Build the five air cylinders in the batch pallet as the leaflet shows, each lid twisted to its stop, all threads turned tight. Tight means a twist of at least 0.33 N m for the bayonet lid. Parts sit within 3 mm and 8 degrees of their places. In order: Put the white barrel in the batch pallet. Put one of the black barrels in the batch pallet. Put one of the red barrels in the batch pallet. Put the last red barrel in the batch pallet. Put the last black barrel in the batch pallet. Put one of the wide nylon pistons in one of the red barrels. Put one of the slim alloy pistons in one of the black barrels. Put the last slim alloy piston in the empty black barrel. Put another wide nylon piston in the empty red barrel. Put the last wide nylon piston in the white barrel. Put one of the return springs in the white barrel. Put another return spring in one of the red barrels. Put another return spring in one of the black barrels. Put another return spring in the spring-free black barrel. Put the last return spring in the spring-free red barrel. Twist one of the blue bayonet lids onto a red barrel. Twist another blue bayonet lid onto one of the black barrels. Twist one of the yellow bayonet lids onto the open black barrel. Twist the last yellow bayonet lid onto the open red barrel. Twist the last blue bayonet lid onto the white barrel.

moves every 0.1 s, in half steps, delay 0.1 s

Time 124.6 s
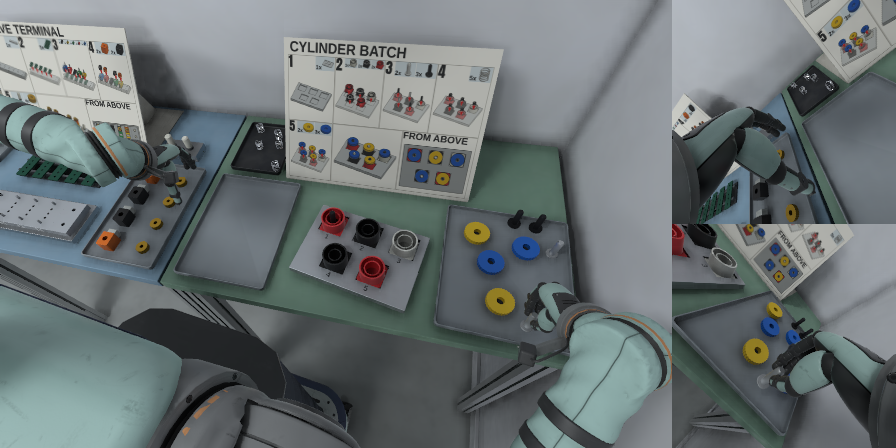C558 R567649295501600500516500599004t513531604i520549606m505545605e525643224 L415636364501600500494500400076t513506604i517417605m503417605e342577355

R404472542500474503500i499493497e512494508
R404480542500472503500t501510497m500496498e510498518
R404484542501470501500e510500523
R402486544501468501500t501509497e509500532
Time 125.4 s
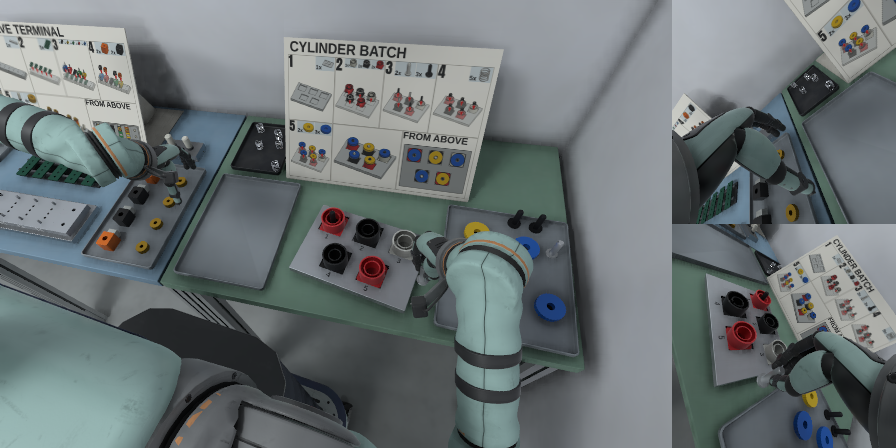C558 R522643316501600500470501595003t513531604i520549605m505544604e530642237 L415637364501600500494500400076t513506604i517417605m503417605e342577355

R401494545501472501500e493506565
R401498542500472503500e487508570
R404498542500474503500e480510571
R414500539501478501500e476510564
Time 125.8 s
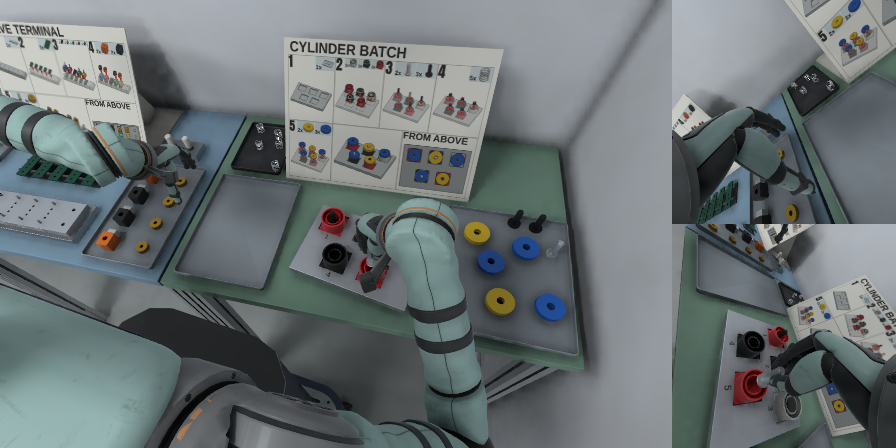C558 R501643326500600499451501587003t513531604i520549605m505544604e527643252 L415637364501600500494500400076t513506604i517417605m503417605e342577355

R427500533501482501500e473508554
R445504522501490501500e474510537
R464506513e478510520
R484508506i498492497m500498499e481510506
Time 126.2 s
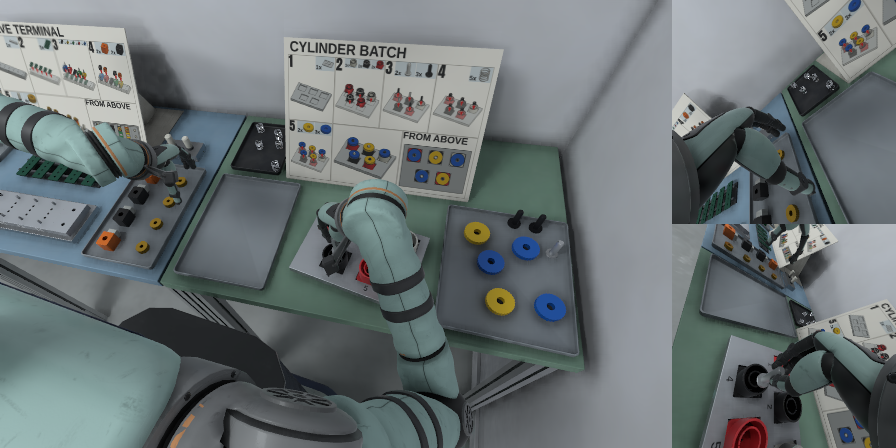C558 R489644331500600499444501583003t513531604i520549605m505544604e522645260 L415637364501600500494500400076t513506604i517417605m503417605e342577355

R496510501
R499508499
hold
hold
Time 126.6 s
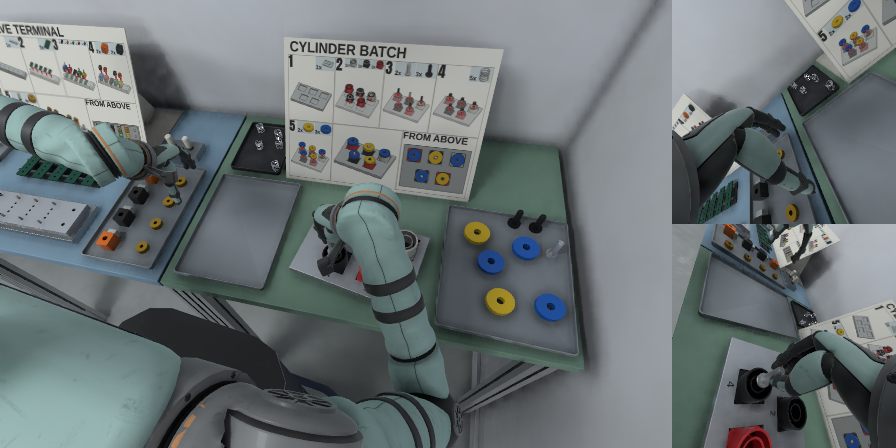C558 R488646332500600500444500583003t513531604i520549605m505544604e520646259 L415636364501600500494500400076t513506604i517417605m503417605e342577355

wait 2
R500498497
R504500496500498500500
R504504496
R503506497
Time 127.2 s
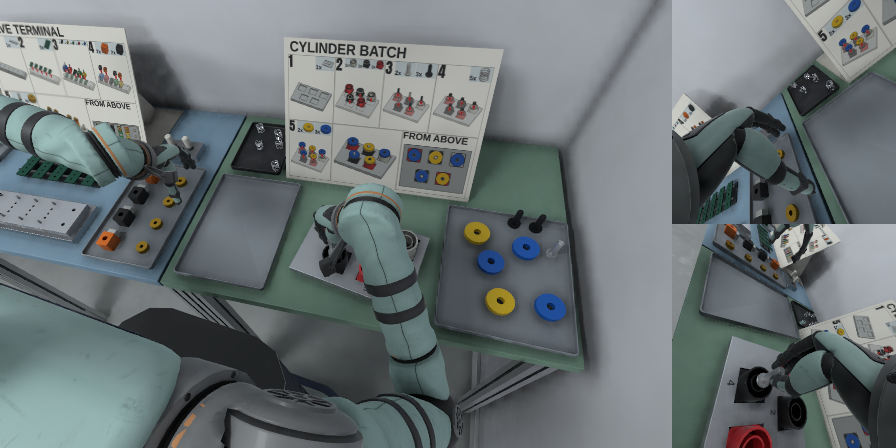C558 R489647332500600500443500582003t513531604i520549605m505544604e521647259 L415637364501600500494500400076t513506604i517417605m503417605e342577355

R501506499
R499508499
R499508499
R500506497
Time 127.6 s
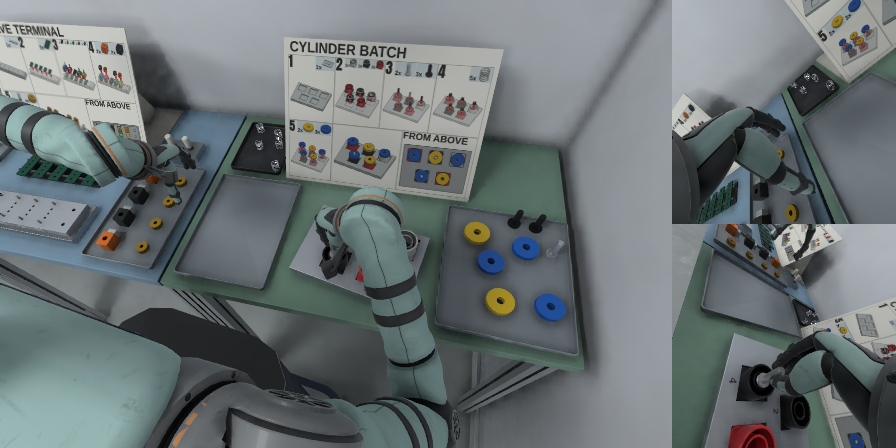C558 R489649332500600500443500582003t513531604i520549605m505544604e519648257 L415637364501600500494500400076t513506604i517417605m503417605e342577355

R500506497
R499508499
R499508499
R500508497
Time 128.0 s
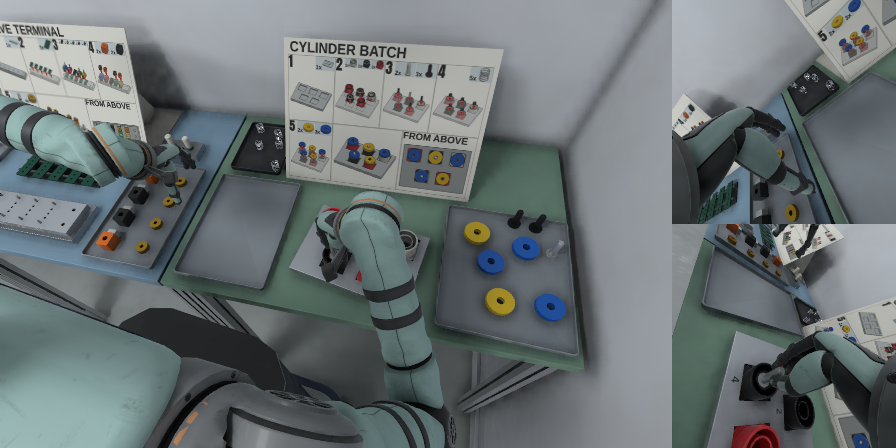C558 R489652332500600500443500582003t513531604i520549605m505544604e518649256 L415637364501600500494500400076t513506604i517417605m503417605e342577355

R500508497
R499506499
R499506499
R500506497e486508496
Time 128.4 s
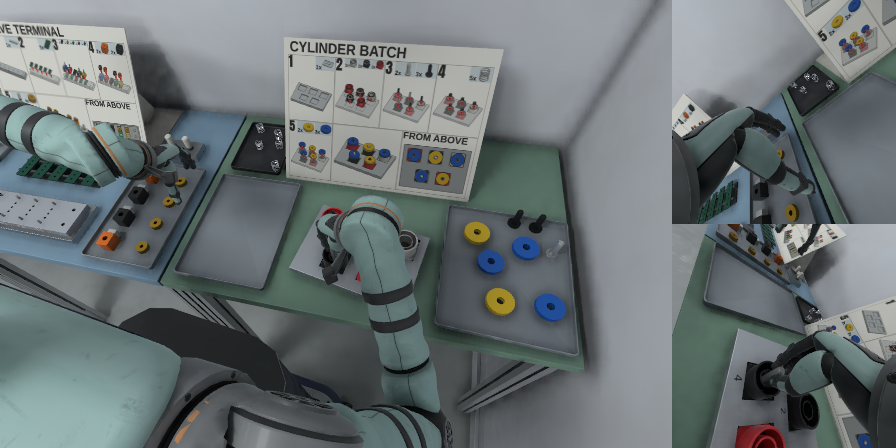C558 R489654332500600500443500582003t513531604i520549605m505544604e517649255 L415637364501600500494500400076t513506604i517417605m503417605e342577355

R500504497e486506496
Re496502498
R499498499
hold
hold
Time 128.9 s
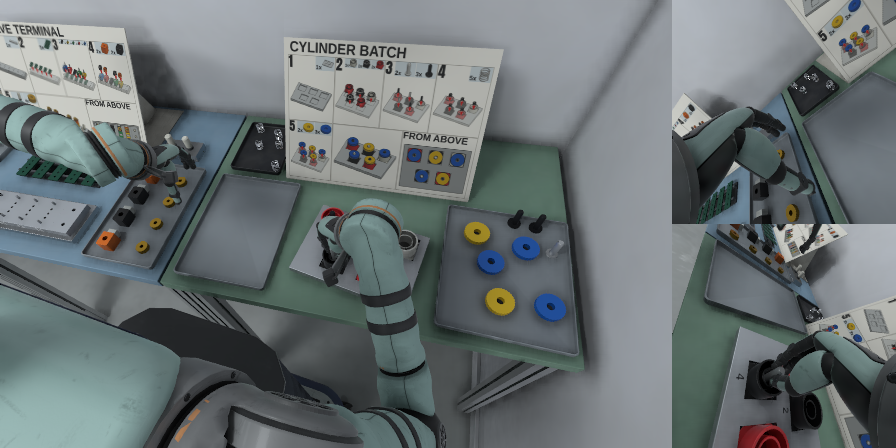C558 R489655332500600500443500582003t513531604i520549605m505544604e515650254 L415637364501600500494500400076t513506604i517417605m503417605e342577355

Rt500505499i499496499m500499500
Rt500501500i500499500m500499500
Rt500499500i500501500m500501500
Rt500498500i500502500m500502500
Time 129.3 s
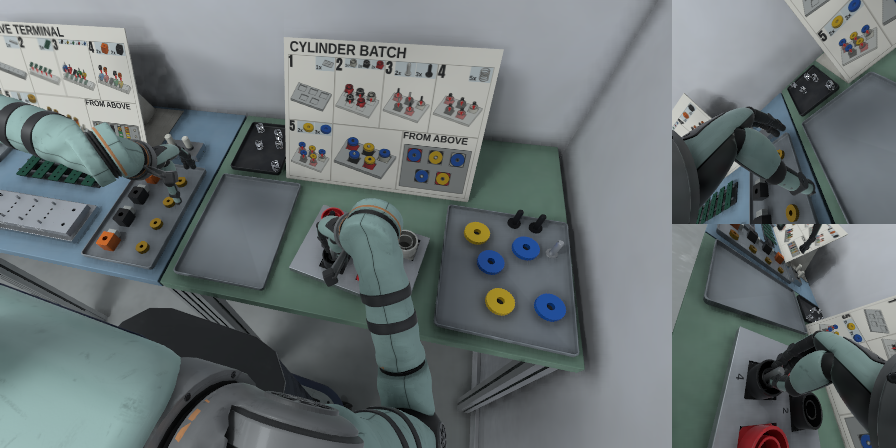C558 R489655332500600500443500582005t513530605i521550606m505545605e515650254 L415637364501600500494500400076t513506604i517417605m503417605e342577355

Rt500498500i500502500m500503500
R501492499t500497500i500503500m500504500
R500474497t500492500i500508500m500511500
R503456497t500489500i500510500m500514500
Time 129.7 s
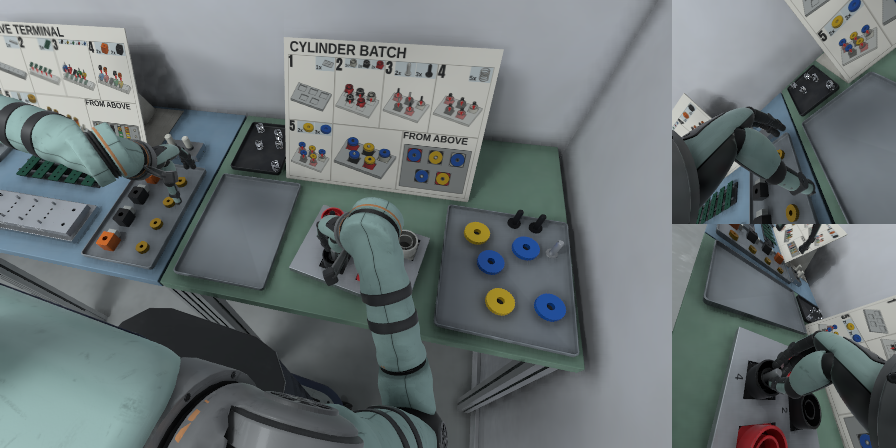C558 R489653332500600500443500582013t512526604i521554606m505550605e517649255 L415637364501600500494500400076t513506604i517417605m503417605e342577355

R520456498501502499500
R543466500500506500500e531482505
R571476499501516501500i499501500e529486490
R594482497500526500500e530486479
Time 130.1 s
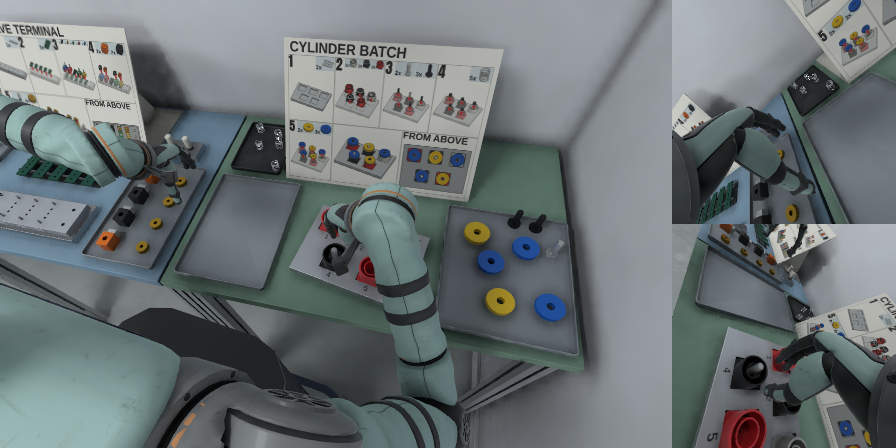C558 R496645332500600500446500584031t512518604i521561606m505561605e522646257 L415636364501600500494500400076t513506604i517417605m503417605e342577355

R604488496500532500500e527486479
R605490498500536500500e521488479
R602494498499536499500e515492484
R598494499500536497500
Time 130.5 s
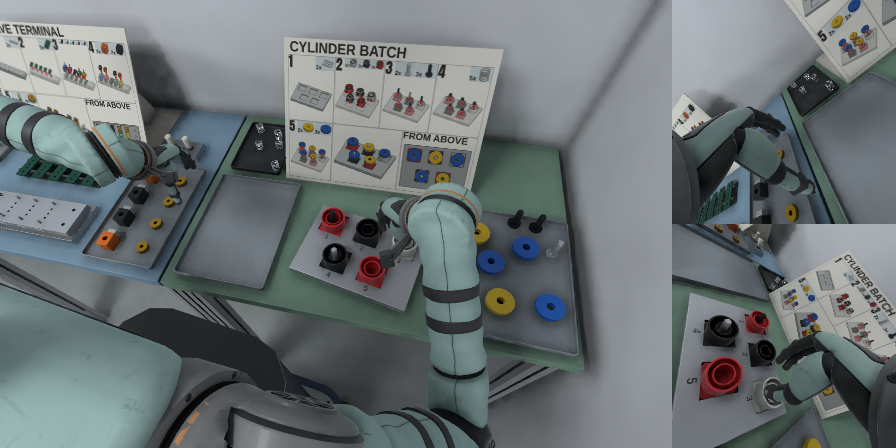C558 R518643332499600500469500595032t512517604i520561606m505561605e528643252 L415636364501600500494500400076t513506604i517417605m503417605e342577355

R596496500501538499500
R595496499500538497500e509494498
R594498497500536497500e507494505
R592498498500536497500e508494506
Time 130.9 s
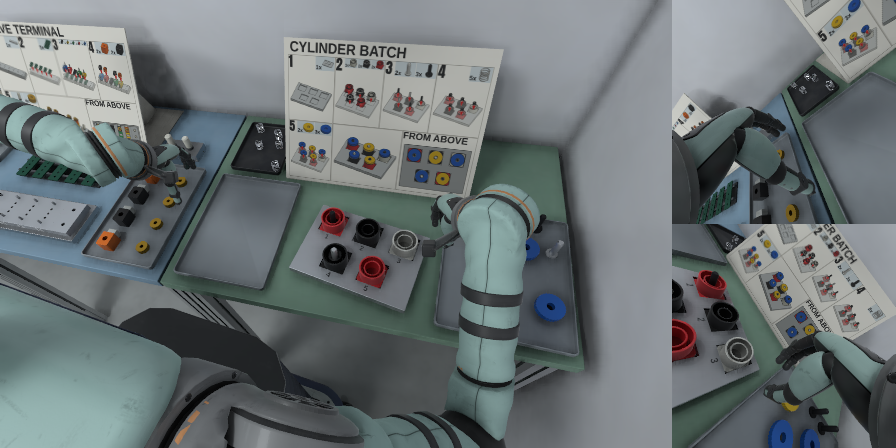C558 R543643332499600500500500600032t512517604i520561606m505561605e532641250 L415637364501600500494500400076t513506604i517417605m503417605e342577355

R594498500500538497500e509492510
R595500499500538497500e511490512
R598502499500536497500e512488516
R601502499501536499500e514484519
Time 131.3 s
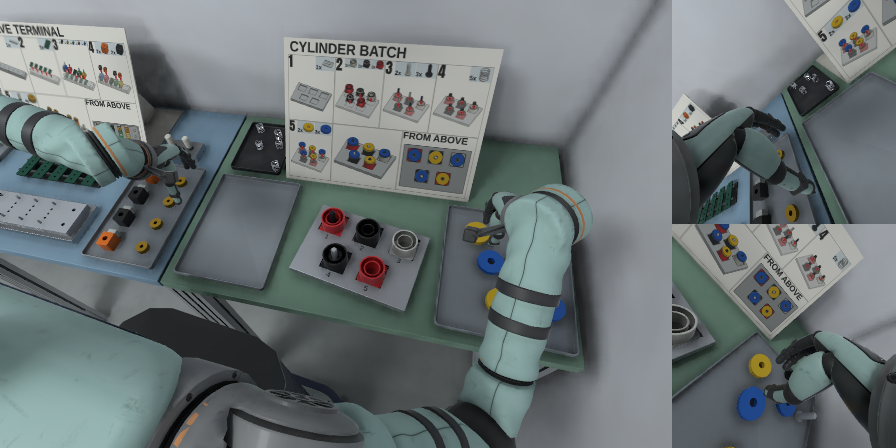C558 R564644332499600500527500596032t512517604i520561606m505562605e534638253 L415636364501600500494500400076t513506604i517417605m503417605e342577355

R601504499500536497500e516482521
R599506497500534497500e516480524
R589510498500528497500
R574512499500522497500
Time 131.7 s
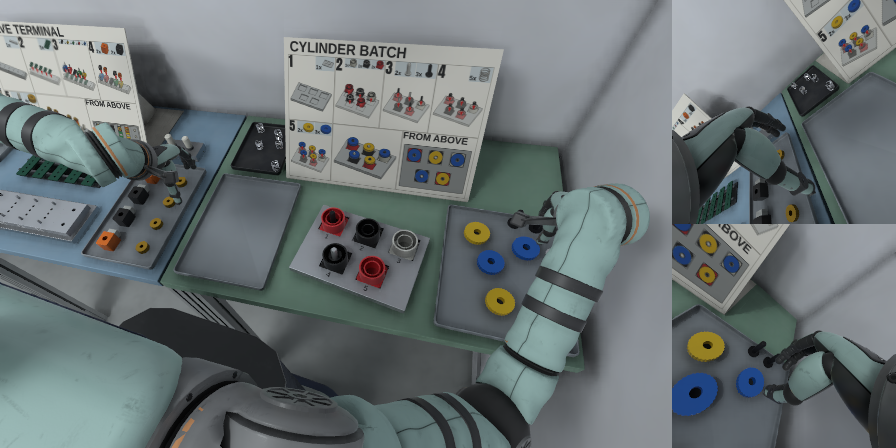C558 R584645332499600500548500588032t512517604i520561606m505562605e537635256 L415636364501600500494500400076t513506604i517417605m503417605e342577355

R552514499500514497500
R531516499
R513518499
R501514499
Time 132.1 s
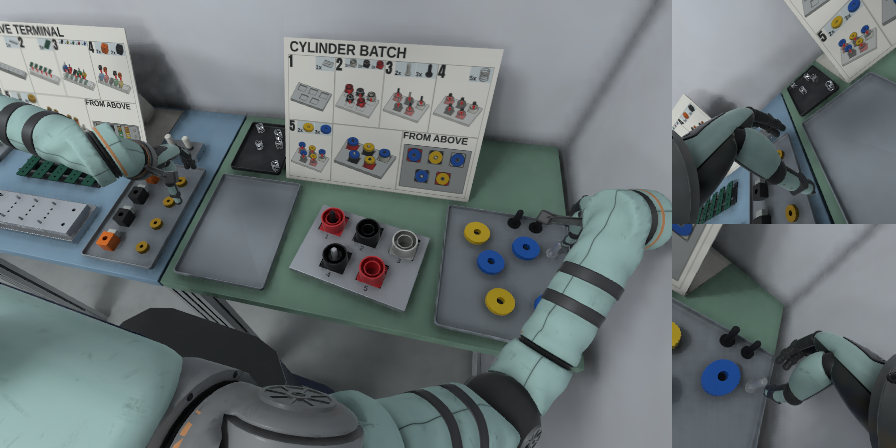C558 R595650332499600500555500584032t512517604i520561606m505562605e540631259 L415636364501600500494500400076t513506604i517417605m503417605e342577355

R496506498
R496500498
hold
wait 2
R496506498t500506500i500494500m500496501
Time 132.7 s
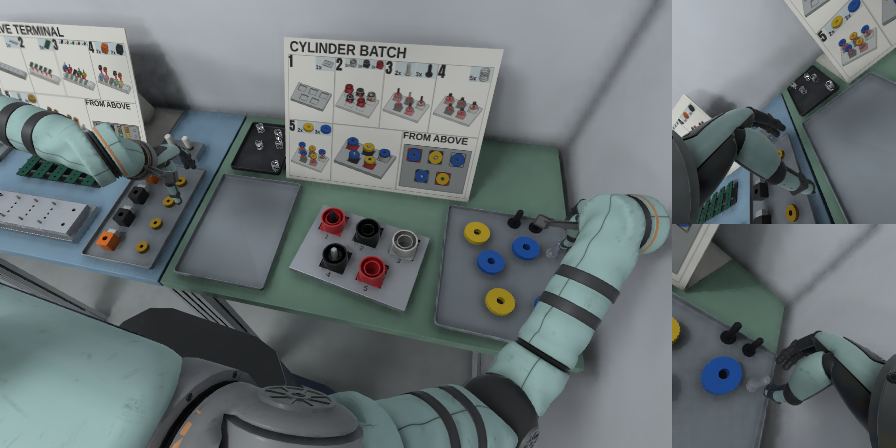C558 R595651332500600500555500583032t512517604i520561606m505562605e539632258 L415636364501600500494500400076t513506604i517417605m503417605e342577355

R495518497
R496522498i500494500m500495500
R499522499t500505500i500494500m500494500
R499518499t500504500i500494500m500494500
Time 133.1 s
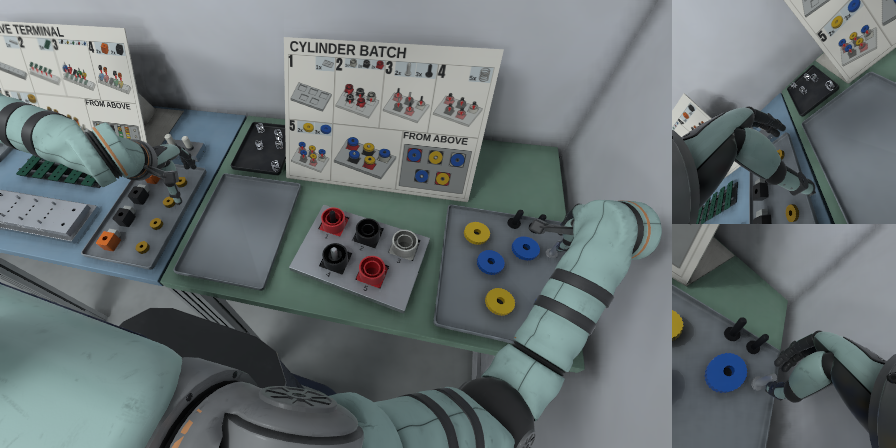C558 R594656332500600500555500583021t513523604i520555606m505557605e538634258 L415636364501600500494500400076t513506604i517417605m503417605e342577355

R496510498t500504500i500494500m500495500
Rt500504500i500493500m500494500
Rt500505500i500493500m500494500
R499496499t500505500i500493499m500494500
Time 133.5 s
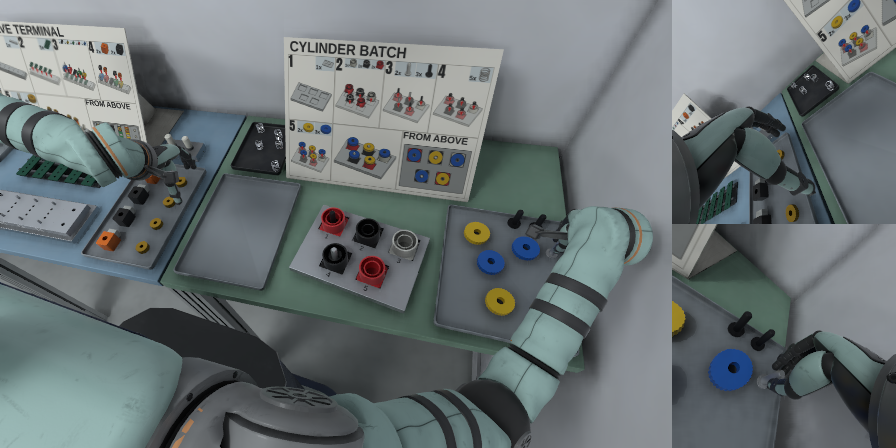C558 R594658332500600500555500584011t513527605i520549606m505551606e538634257 L415636364501600500494500400076t513506604i517417605m503417605e342577355

Rt500501500m500494499
Rt500504499m500498499
Rt501509497i499497499m500497498
R497494500t501514495i499496498m500496497
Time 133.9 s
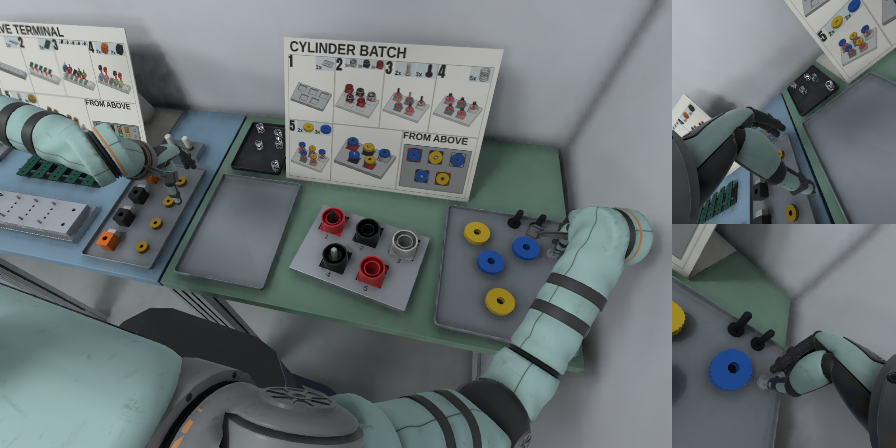C558 R594658332500600500555500584005t513527605i520544606m505547606e538634257 L415636364501600500494500400076t513506604i517417605m503417605e342577355

R489476499
R477456501t501512496i498494498m499493497
R450448507
R423450510t501510497
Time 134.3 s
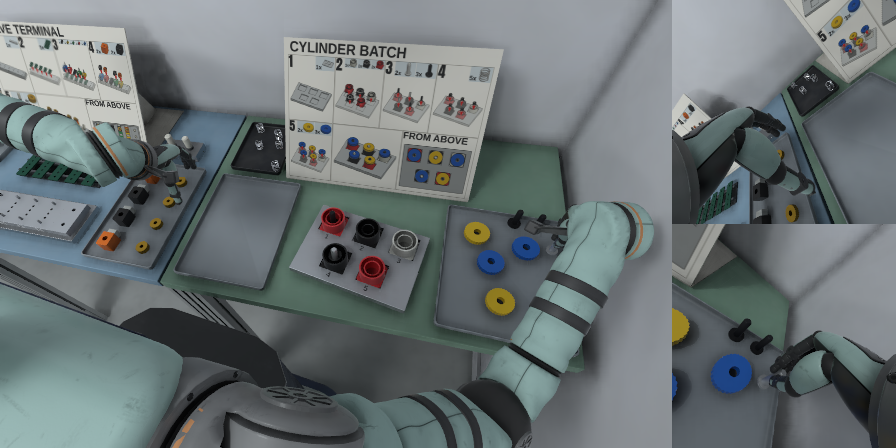C558 R592654332500600500555500583003t513531604i520544605m506548606e538634257 L415636364501600500494500400076t513506604i517417605m503417605e342577355

R407460513
R401470515e468524515
R399478515499498501500e463526519
R399482515
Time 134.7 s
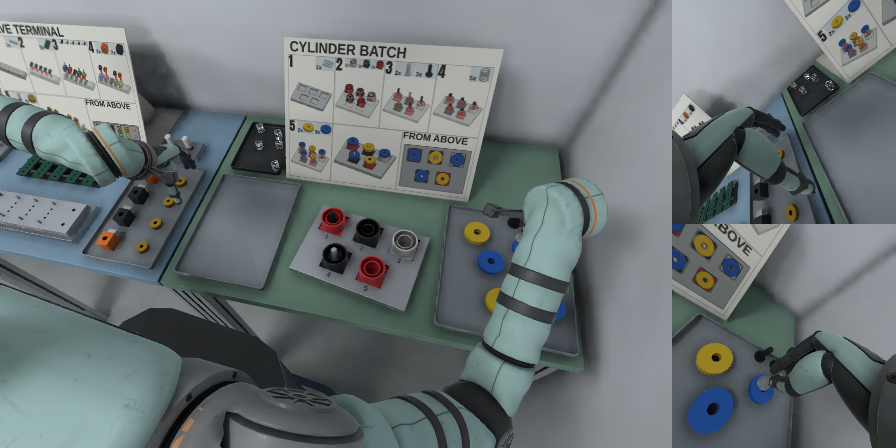C558 R570645335501600500555499583003t513530604i520543606m505547606e530640259 L415636364501600500494500400076t513506604i517417605m503417605e342577355

R399486515
R399490515500498503500
R399492515
R399494515500498500500
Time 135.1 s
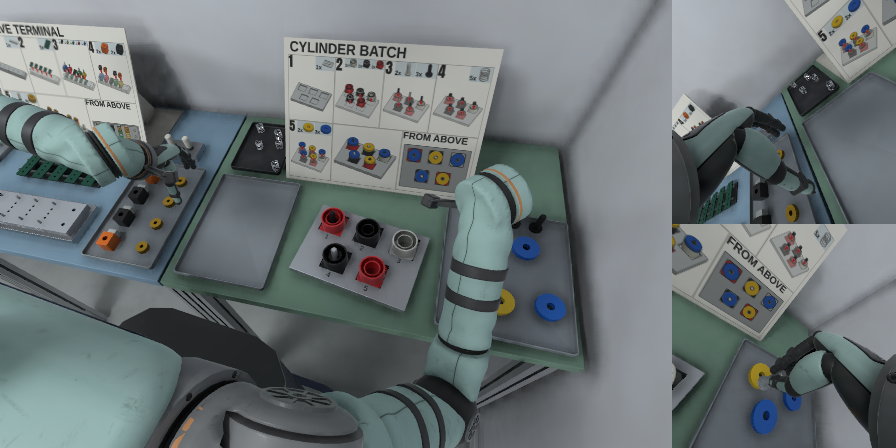C558 R551643338500600500554500584003t513530604i520543606m505547606e524644262 L415637364501600500494500400076t513506604i517417605m503417605e342577355

R399496515500498500500
R399496515
R399496515499498501500
R401498515e463506522
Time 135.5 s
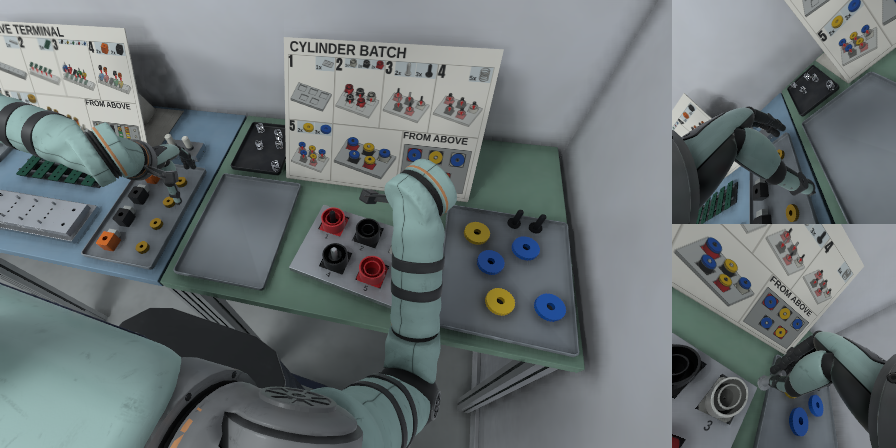C558 R529642342501600500554499584003t513530604i520543606m505547606e513648267 L415636364501600500494500400076t513506604i517417605m503417605e342577355

R414502512e487500512
R432502507501498501500e498498510
R451504506e498500507
R469508504e494500502
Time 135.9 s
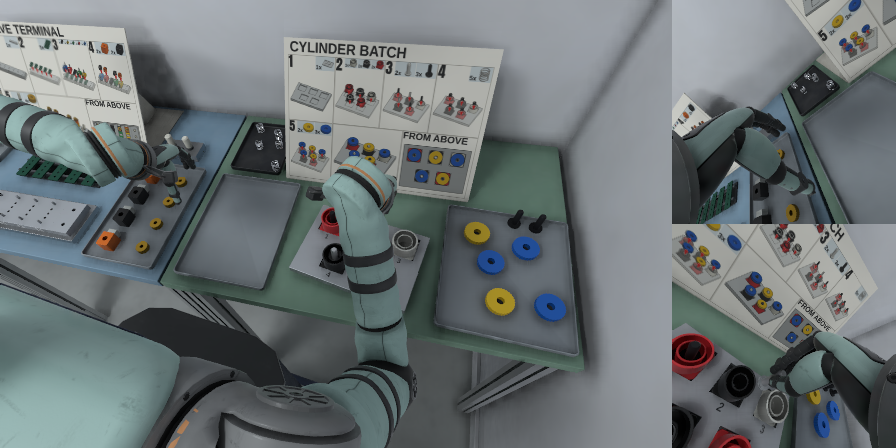C558 R508643345501600500553499585003t513530604i520543606m505547606e507649271 L415637364501600500494500400076t513506604i517417605m503417605e342577355

R484512500e500500497
R496512498
R500506497
hold
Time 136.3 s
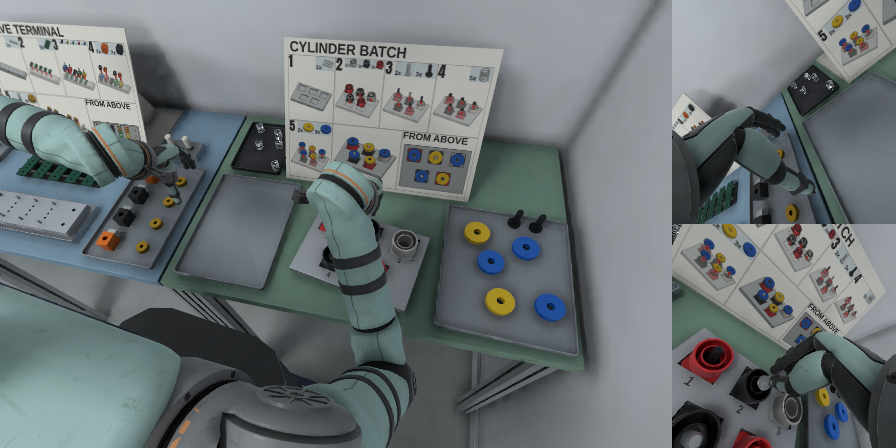C558 R505646346500600500553500585003t513530604i520543606m505547606e507649270 L415637364501600500494500400076t513506604i517417605m503417605e342577355

hold
hold
Rt500511496i499496498m500493496
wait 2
R500498497
R499500499
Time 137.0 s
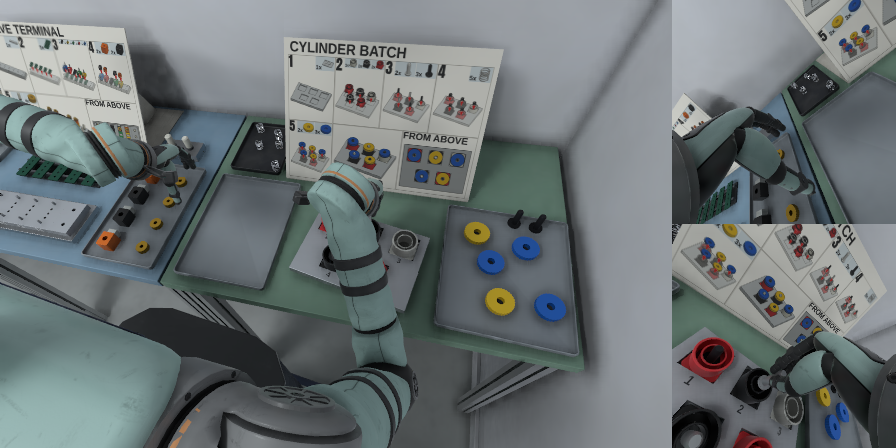C558 R505646346500600500552500585003t513530604i520543605m505547605e508649270 L415637364501600500494500400076t513506604i517417605m503417605e342577355

R499504499
R499506499
R500508497
R500508497
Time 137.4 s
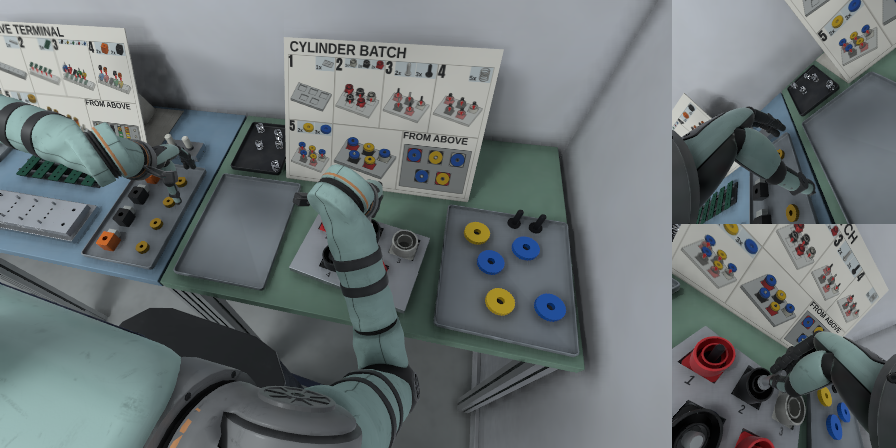C558 R505647346500600500553500585003t513530604i520543605m505547605e508649269 L415637364501600500494500400076t513506604i517417605m503417605e342577355

R500508497
R499508499
R501506499
R501506499
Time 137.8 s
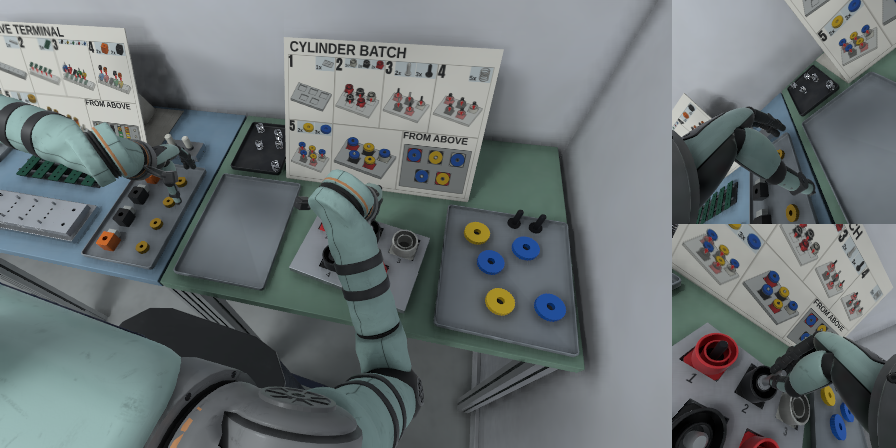C558 R505650346500600500552500585003t513530604i520543605m505547605e509649268 L415637364501600500494500400076t513506604i517417605m503417605e342577355

R499508499
R499508499
R500506497
R500506497
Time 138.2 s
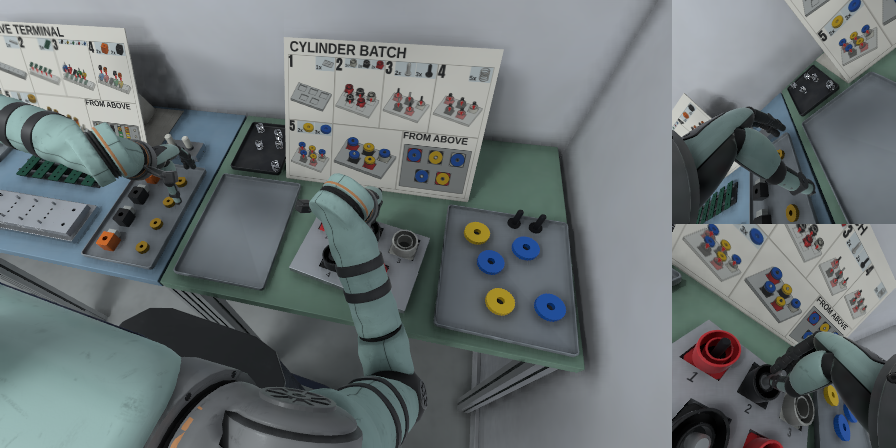C558 R505652346500600500552500585003t513530604i520543605m505547605e510649266 L415637364501600500494500400076t513506604i517417605m503417605e342577355

R500508497
R500508497
R500504497
hold
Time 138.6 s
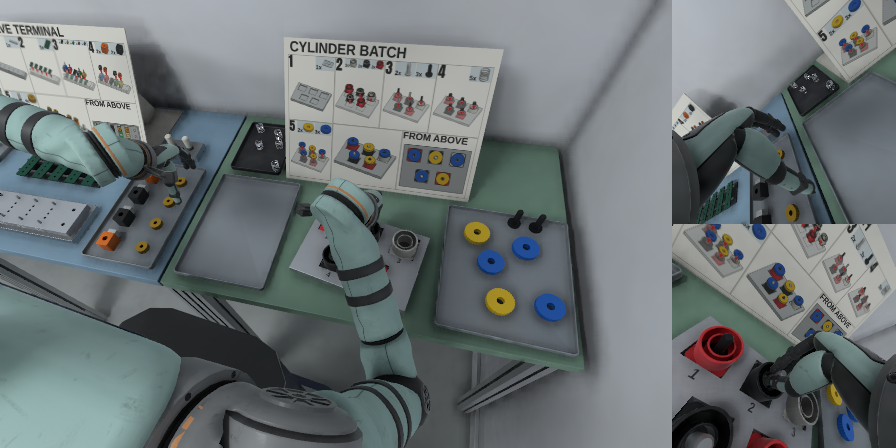C558 R505654346500600500552500585003t513530604i520543605m505547605e511649265 L415637364501600500494500400076t513506604i517417605m503417605e342577355

R499498499
hold
hold
Rt500505498i500498499m500496498
R501496499t500499500i500499500m500499500
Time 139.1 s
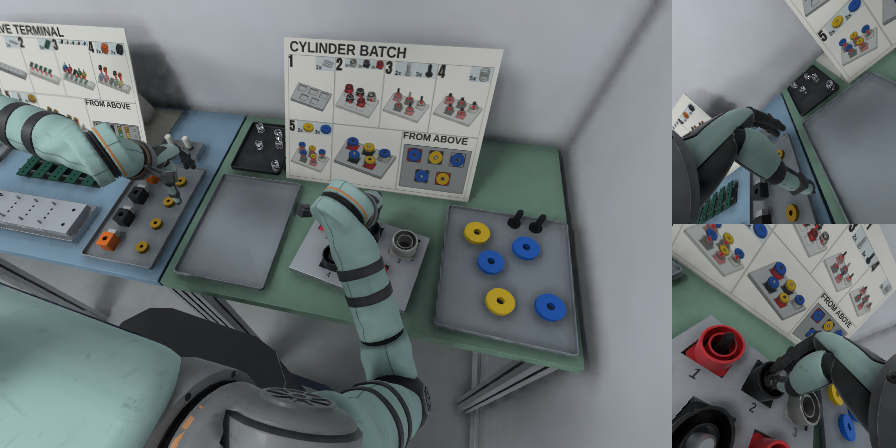C558 R505655346500600500552500585003t513530604i520543605m505547605e511650265 L415637364501600500494500400076t513506604i517417605m503417605e342577355

Ri500501500m500501500
Rt500499500i500502500m500502500
Rt500499500i500503500m500503500
R500492497t500498500i500503500m500503500
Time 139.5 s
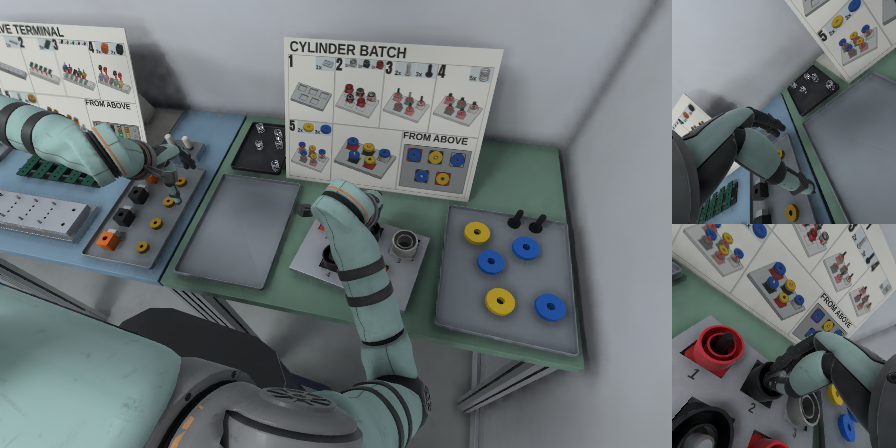C558 R505655346500600500552500585007t512528604i520545605m505550606e511649265 L415637364501600500494500400076t513506604i517417605m503417605e342577355

R500474497t500492500i500513500m500508500
R501456499t500488500i500516500m500511499e489496526
R520454498t500491500e501490526
R544462501500498500500
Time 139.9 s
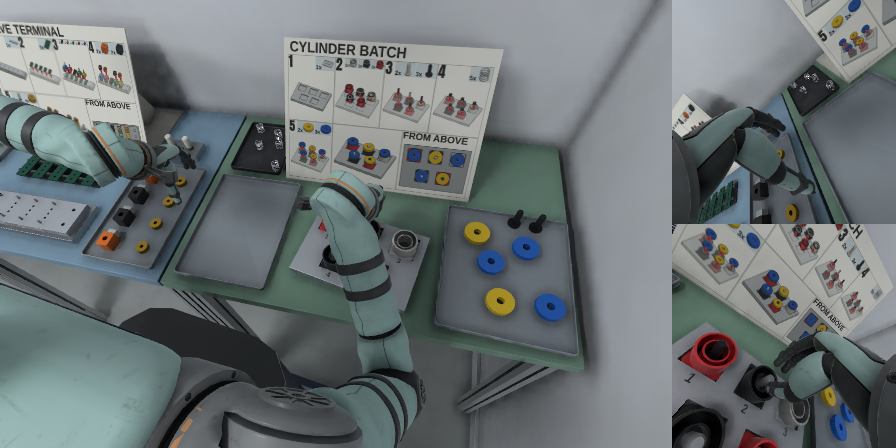C558 R507647346500600500552500585029t512518604i520560605m505560605e510649269 L415637364501600500494500400076t513506604i517417605m503417605e342577355

R574474502500496500500
R596482503
R606488505500496500500
R607492504500496500500
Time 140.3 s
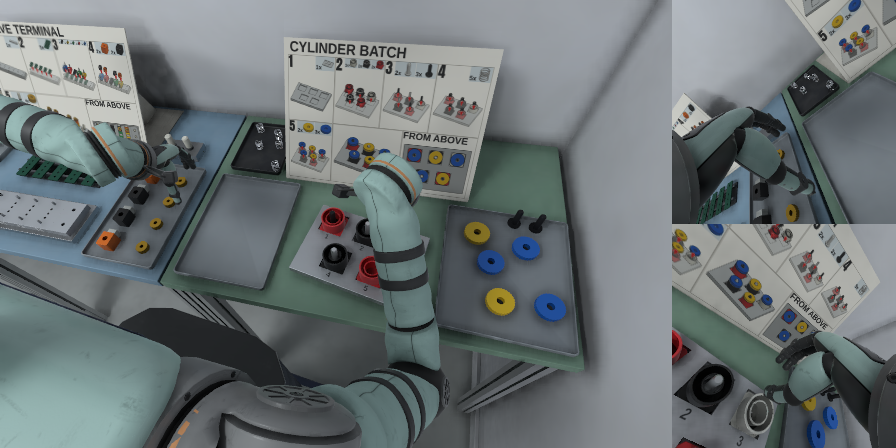C558 R523644347500600500550500586033t512517604i520562605m505562605e518645269 L415637364501600500494500400076t513506604i517417605m503417605e342577355

R606492502501496499500
R606494502501496499500
R605498503501496499500
R605500503501496499500
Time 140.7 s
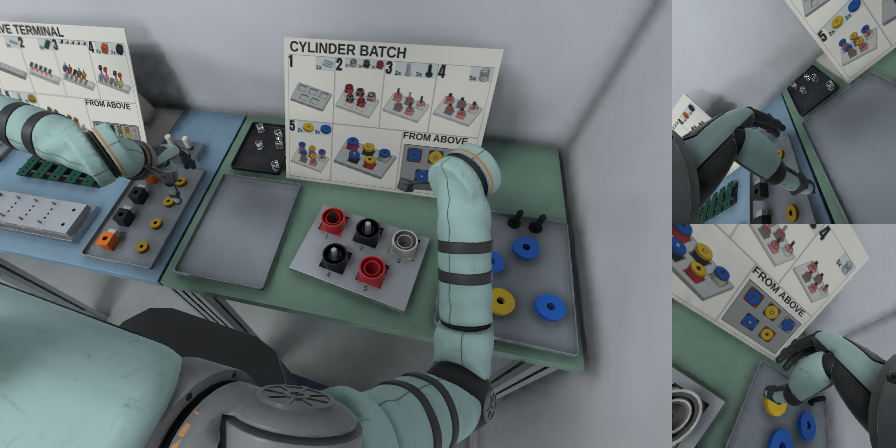C558 R547643348499600500547501588033t512516604i520562605m505562605e530638265 L415636364501600500494500400076t513506604i517417605m503417605e342577355

R606502505501494499500
R605506503
R592510501500498497500
R576514502500498497500
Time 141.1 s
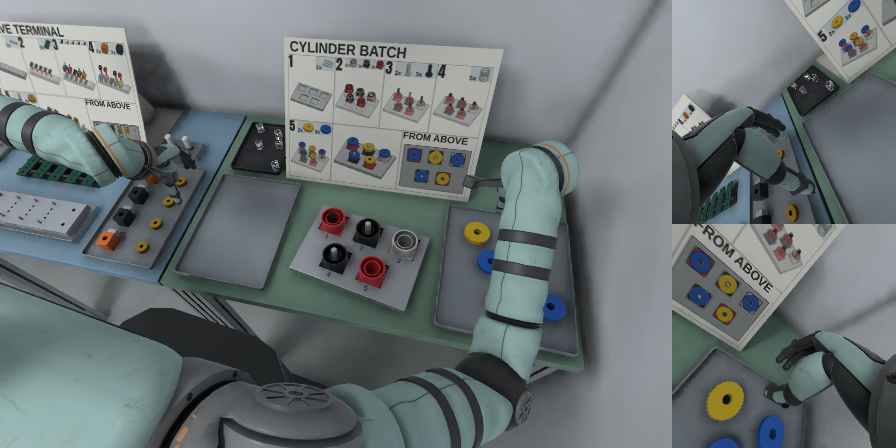C558 R573645350499600500544501590033t512516604i520562605m505562605e540629265 L415636364501600500494500400076t513506604i517417605m503417605e342577355

R551518503
R527520500
R510518499
R501514499
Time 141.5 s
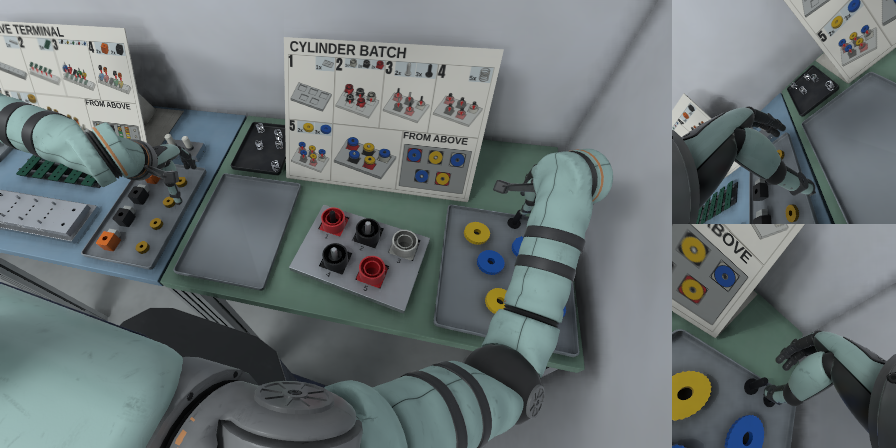C558 R581649350500600500543500590033t512516604i520562605m505562605e541627266 L415636364501600500494500400076t513506604i517417605m503417605e342577355

R499506499
hold
hold
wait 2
R497508497500498500500t500505500i500495500m500496500
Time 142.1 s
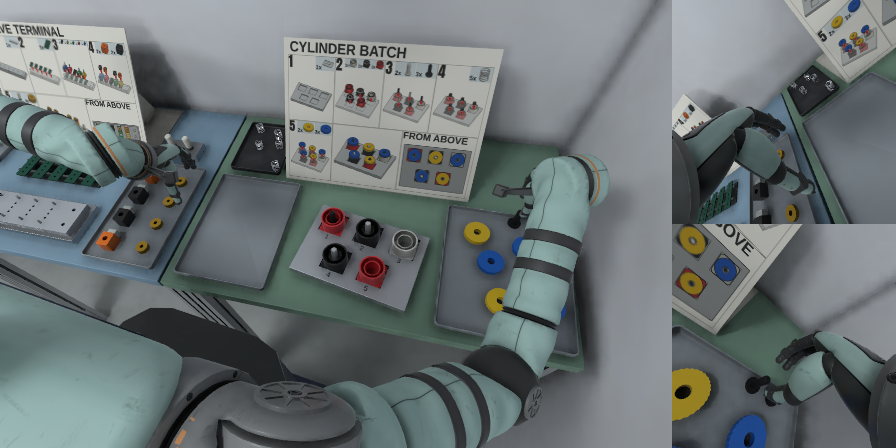C558 R581651350500600500543500590033t512516604i520562605m505562605e541628266 L415636364501600500494500400076t513506604i517417605m503417605e342577355

R497518497
R497524497t500505500i500495500m500496500
R497524497t500504500i500495500m500496500
R496518498t500504500i500495500m501496500
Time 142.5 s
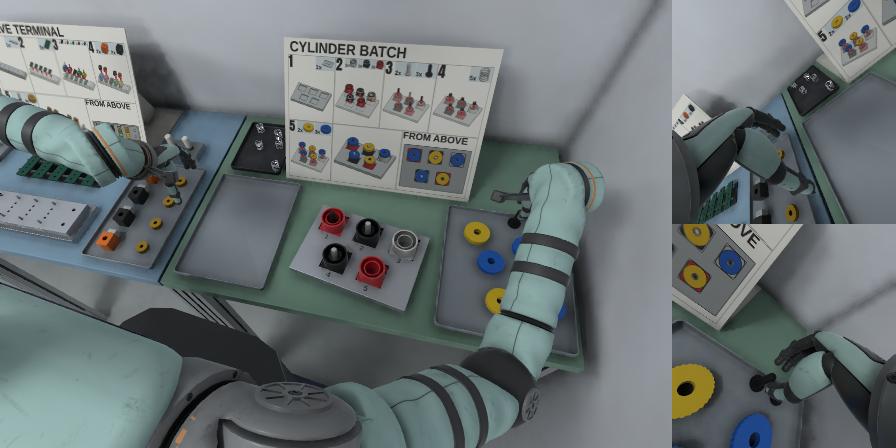C558 R581655350500600500543500590024t512521604i520557605m505558605e540629265 L415636364501600500494500400076t513506604i517417605m503417605e342577355

R497510500t500504500i500494500m501496500
Rt500504500i500494500m500496500
Rt500504500i500494500m500496500
Rt500504500i500494500m500496500
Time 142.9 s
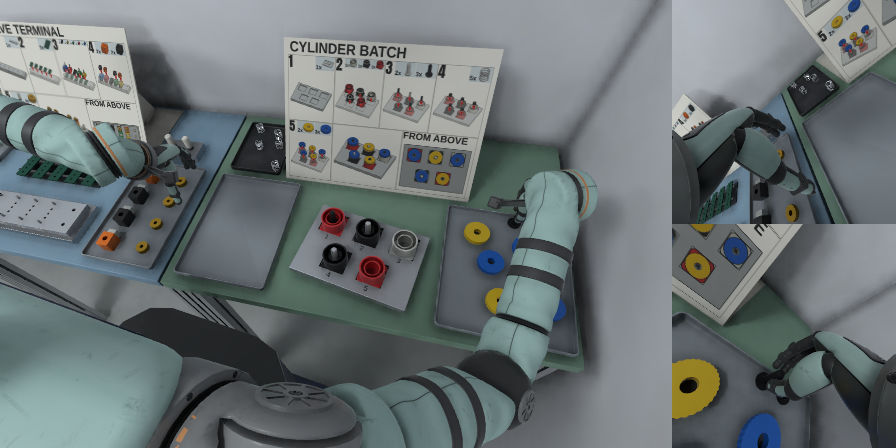C558 R581658350500600500543500590013t513526604i520550606m505553605e539630265 L415636364501600500494500400076t513506604i517417605m503417605e342577355

Rt500504500i500494500m500496500
Rm500496500
Rt500499500i499499499m500495500
R497494497t500502500i499498499m499500500
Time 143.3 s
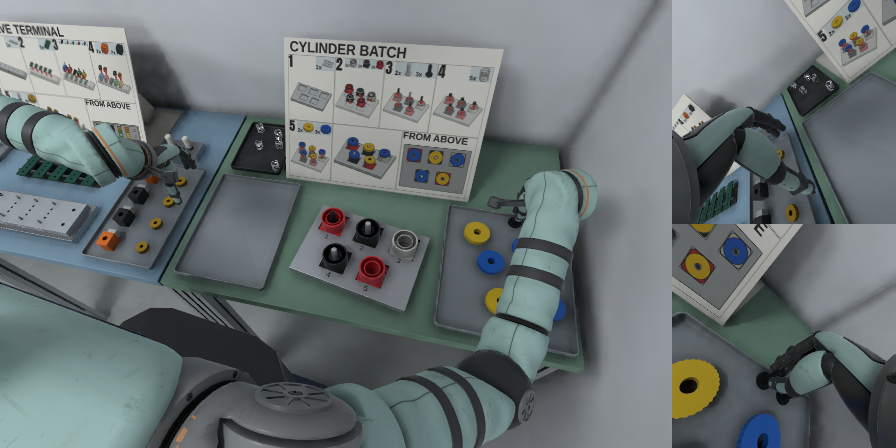C558 R581658350500600500543500590006t512528605i521545606m506548605e539630265 L415636364501600500494500400076t513506604i517417605m503417605e342577355

R489474494500496500500t501507498i499496498m500499499
R476454492500492500500t501512496i499494498m500499498
R449446481500482500500t501512496i498493498m500497498
R424448471500472500500m500495498
